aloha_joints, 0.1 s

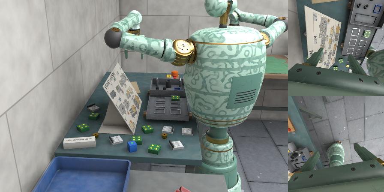R joints 126 71 -112 105 -117 116 -156, 419 -398 309, 1 0 -100, -50 -87 -1, 110. L joints 129 69 -108 117 148 -120 53, 382 330 338, 0 -1 -100, -57 -82 1, 80. Torso joints 400. Base. Camera -1138 979 792, 84 -39 -39, -42 -91 0
[2.246, 1.196, -1.883, 2.035, 2.586, -2.086, 0.928, 0.73, 2.199, 1.245, -1.960, 1.837, -2.047, 2.023, -2.726, 1.00, 0.400, 0.000, 0.000, 0.000]

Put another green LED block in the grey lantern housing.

[2.300, 1.258, -1.892, 1.907, 2.667, -2.254, 0.844, 0.73, 2.199, 1.244, -1.960, 1.837, -2.047, 2.023, -2.725, 1.00, 0.400, 0.000, 0.000, 0.000]
